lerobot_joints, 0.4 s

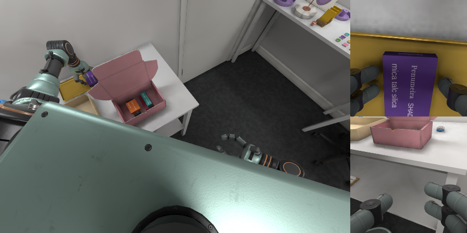R joints -41 42 120 109 -51 -6, 280 -146 96, 24 90 -35, 97 -26 0, 35, tips 0 -26 146, 12 25 147, -12 25 147. L joints 16 52 58 47 -80 -61, 448 663 22, 6 7 -100, -80 60 0, 65, tips 0 41 145, 12 -40 146, -12 -40 147. Torso joints 699. Base. Head 17 68. Camera 115 26 678, 36 11 -93, 29 -96 0
{"right_j1.pos": -41.5, "right_j2.pos": 42.2, "right_j3.pos": 120.2, "right_j4.pos": 109.5, "right_j5.pos": -51.2, "right_j6.pos": -6.4, "right_grip.pos": 27, "right_thumb_x.pos": 0.0, "right_thumb_y.pos": -26.4, "right_thumb_z.pos": 145.6, "right_index_x.pos": 11.5, "right_index_y.pos": 25.2, "right_index_z.pos": 147.0, "right_middle_x.pos": -11.5, "right_middle_y.pos": 25.2, "right_middle_z.pos": 147.0, "left_j1.pos": 15.6, "left_j2.pos": 51.8, "left_j3.pos": 58.1, "left_j4.pos": 46.9, "left_j5.pos": -79.9, "left_j6.pos": -61.3, "left_grip.pos": 51, "left_thumb_x.pos": 0.0, "left_thumb_y.pos": 41.4, "left_thumb_z.pos": 145.4, "left_index_x.pos": 11.5, "left_index_y.pos": -40.0, "left_index_z.pos": 146.4, "left_middle_x.pos": -11.5, "left_middle_y.pos": -40.3, "left_middle_z.pos": 146.7, "t1.pos": 699.5, "forward.pos": 0.0, "left.pos": 0.0, "turn_left.pos": 0.0, "pan.pos": 17.1, "tilt.pos": 67.6}

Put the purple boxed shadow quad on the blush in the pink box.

{"right_j1.pos": -41.4, "right_j2.pos": 42.2, "right_j3.pos": 120.3, "right_j4.pos": 109.4, "right_j5.pos": -51.2, "right_j6.pos": -6.3, "right_grip.pos": 27, "right_thumb_x.pos": 0.0, "right_thumb_y.pos": -26.7, "right_thumb_z.pos": 145.7, "right_index_x.pos": 11.5, "right_index_y.pos": 25.4, "right_index_z.pos": 147.1, "right_middle_x.pos": -11.5, "right_middle_y.pos": 25.4, "right_middle_z.pos": 147.1, "left_j1.pos": 15.7, "left_j2.pos": 51.6, "left_j3.pos": 57.9, "left_j4.pos": 46.7, "left_j5.pos": -79.8, "left_j6.pos": -61.3, "left_grip.pos": 40, "left_thumb_x.pos": 0.0, "left_thumb_y.pos": 31.3, "left_thumb_z.pos": 144.4, "left_index_x.pos": 11.5, "left_index_y.pos": -31.8, "left_index_z.pos": 146.3, "left_middle_x.pos": -11.5, "left_middle_y.pos": -32.4, "left_middle_z.pos": 145.7, "t1.pos": 699.3, "forward.pos": 0.0, "left.pos": -0.1, "turn_left.pos": 0.0, "pan.pos": 17.1, "tilt.pos": 67.6}
